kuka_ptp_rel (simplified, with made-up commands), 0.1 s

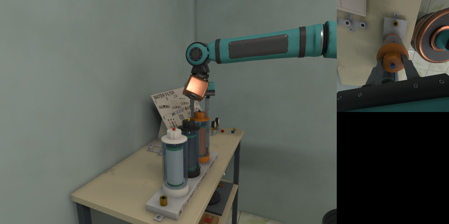R joints -15 -8 102 0 86 -109, 558 134 220, 0 0 -100, -83 -56 0, 43. Camera 119 827 421, 64 -74 -23, -76 -65 -3

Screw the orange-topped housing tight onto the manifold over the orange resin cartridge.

PTP_REL {A1 -0.08, A2 -0.07, A3 0.08, A4 0.01, A5 -0.05, A6 11.86}
GRIP(32.9)
